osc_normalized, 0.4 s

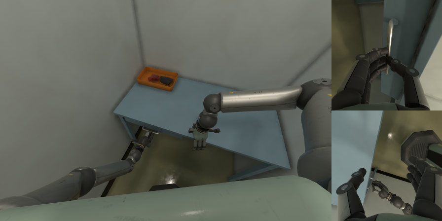R 404 -208 935, 9 0 -100, -100 5 -9, 99, tips 0 -59 145, 23 57 147, 0 57 147, -23 57 147. L 575 73 714, 83 -39 -39, 35 -17 92, 0, tips 0 7 144, 23 -5 146, 0 -7 147, -23 -4 146. Base. Head -6 53. Camera 126 -7 1590, 60 -6 -80, -10 -100 0

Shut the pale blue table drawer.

[0.000, 0.000, 0.000, 0.000, 0.000, 0.000, -0.58, 0.000, 0.000, 0.000, 0.000, 0.000, 0.000, 0.000, 0.000, 0.000, 0.000, 0.000, 0.000, 0.042, -0.022, 0.000, 0.000, 0.000, 0.000, 1.00, 0.000, 0.000, 0.000, 0.000, 0.000, 0.000, 0.000, 0.000, 0.000, 0.000, 0.000, 0.000, 0.000, 0.000, 0.000, 0.000, 0.000]
